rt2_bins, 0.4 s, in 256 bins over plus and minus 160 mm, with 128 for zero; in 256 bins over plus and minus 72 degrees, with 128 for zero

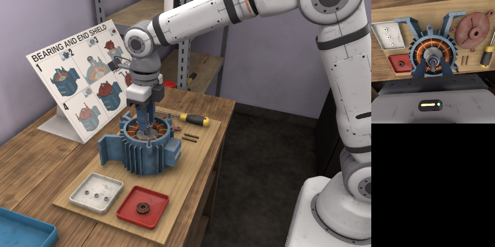R 595 89 153, -1 0 -100, 13 -99 0, 37. Camera 227 622 602, 35 -74 -57, -89 -46 5

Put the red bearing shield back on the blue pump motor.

0 128 128 134 128 128 128 157
